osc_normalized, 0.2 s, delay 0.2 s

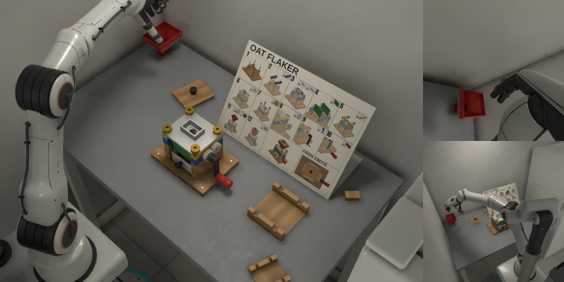R 738 317 1051, 36 -14 -92, 60 79 11, 107, tips 22 2 177, 34 131 178, 9 131 178, -14 57 94, -31 56 84. Base. Camera -110 -724 2101, 45 43 -78, 67 -74 -2

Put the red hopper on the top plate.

[0.139, 0.126, -0.017, -0.044, 0.000, 0.216, -0.58, 0.000, 0.000, 0.000, 0.000, 0.000, 0.000, 0.000, 0.000, 0.000, 0.000, 0.000, 0.000, 0.000, 0.000, 0.000, 0.000, 0.000, 0.000]
